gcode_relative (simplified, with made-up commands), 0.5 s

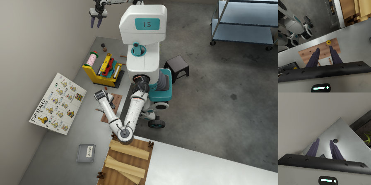R 484 -382 311, 50 0 -86, -75 -49 -44, 46. L 295 306 101, 0 0 -100, 41 91 0, 44. Base. Camera -50 710 1209, 11 -45 -89, -99 -6 -9

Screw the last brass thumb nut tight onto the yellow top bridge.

T2 G91 G1 X0.1 Y25.7 Z-41.6 A-0.1 B-0.2 C10.8 S44.0
